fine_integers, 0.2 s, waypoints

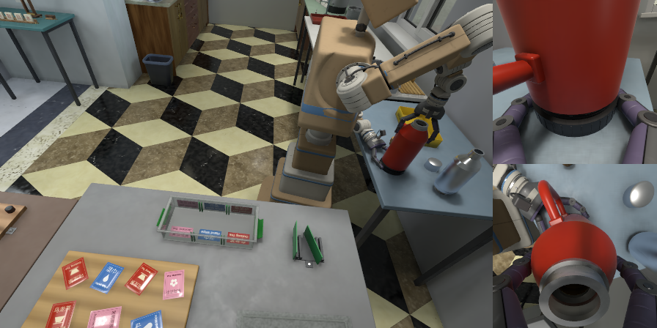R 346 -81 966, 1 0 -100, 96 -28 1, 99, tips 0 -59 146, 0 57 147. L 338 -71 791, 56 -80 -19, -82 -57 0, 99, tips 0 58 147, 0 -57 147. Base. Camera -146 -1025 1552, -14 69 -71, 97 25 6
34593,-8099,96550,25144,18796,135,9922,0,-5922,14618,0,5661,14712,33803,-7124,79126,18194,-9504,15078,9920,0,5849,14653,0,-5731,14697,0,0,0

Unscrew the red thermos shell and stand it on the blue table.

34556,-8067,97229,25160,18783,136,8419,0,-1740,14223,0,-386,13236,33787,-7115,79157,18199,-9489,15063,8416,0,1730,14219,0,412,13213,17,1,0
